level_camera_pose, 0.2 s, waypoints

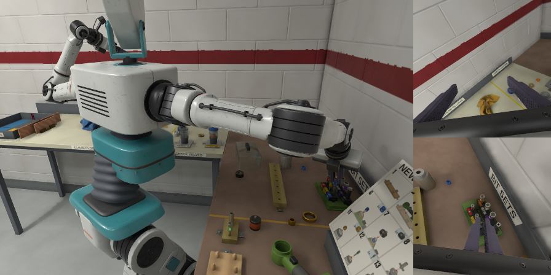R 432 467 744, 34 83 44, 79 0 -62, 10. L -406 97 1344, 47 45 76, 75 24 -61, 128. Base. Camera 564, -1 38 92, 100 2 0
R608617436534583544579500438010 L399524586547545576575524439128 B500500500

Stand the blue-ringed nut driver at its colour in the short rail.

R608617436534583543579500438000
